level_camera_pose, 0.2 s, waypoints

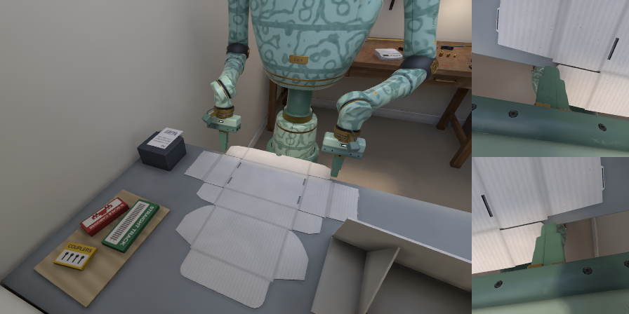R -64 531 704, -6 98 -17, -92 1 39, 0. L 291 531 551, -8 98 -17, -92 -1 39, 0. Base. Camera 559, -2 64 77, 100 4 0
R484633426494598483408501539000 L573633388492598483408499539000 B500500500

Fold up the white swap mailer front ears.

R482635429494598483408501539001 L576635389492598484408499539000
